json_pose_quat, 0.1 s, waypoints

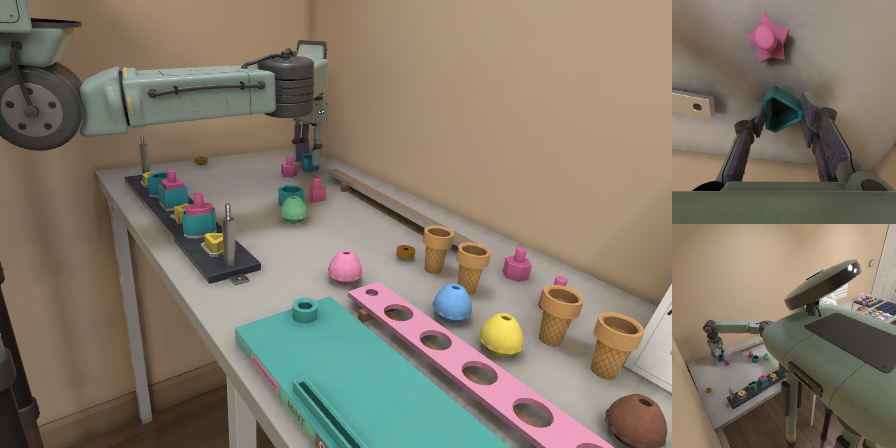R 811 222 35, 0 -1 -100, -14 99 -1, 43. Base. Camera 176 -767 370, 55 73 -41, 82 -57 6
{"arm": {"position": [0.811, 0.222, 0.035], "rotation": [0.000, -0.071, 0.997, -0.005], "gripper": 0.043}, "base": [0.000, 0.000, 0.000]}

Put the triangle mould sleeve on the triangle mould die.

{"arm": {"rotation": [-0.001, -0.070, 0.998, -0.006], "gripper": 0.034}}
